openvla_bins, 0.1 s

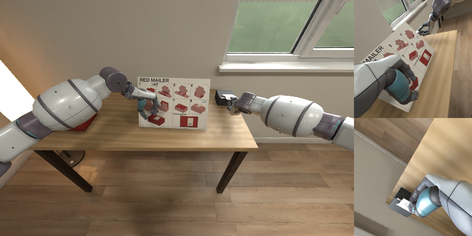R 360 -115 896, 2 -62 79, 0 79 62, 0, tips 22 46 152, 30 62 154, 6 62 155. L -143 -20 717, 3 78 63, -71 46 -54, 31, tips 21 -32 153, 30 -83 154, 5 -83 154. Base. Head 0 43. Camera 1410, 0 -73 -68

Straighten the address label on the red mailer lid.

124 119 115 127 128 128 0 128 128 128 128 128 128 128 128 128 128 128 128 128 128 128 65 128 128 128 128 128 128 128 128 128 128 128 128 128 128
